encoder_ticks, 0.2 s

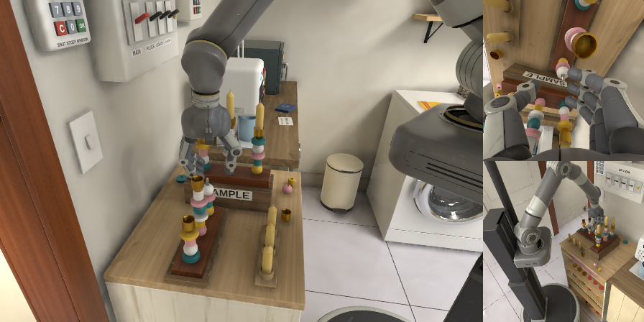R joints -37 39 5 102 -27 43 -13, 504 352 180, 11 -4 -99, 58 82 3, 51, tips 0 -57 177, 30 15 174, 0 17 175, -30 15 174. Torso joints 892. Base. Camera -44 728 564, 65 -59 -48, -66 -75 2
1627,2489,2109,3212,1746,2537,1905,51,0,-57,177,30,15,174,0,17,175,-30,15,174,892,0,0,2048

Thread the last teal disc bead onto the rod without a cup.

1627,2490,2109,3212,1746,2537,1905,55,0,-66,176,30,9,172,0,12,174,-30,9,172,892,0,0,2048
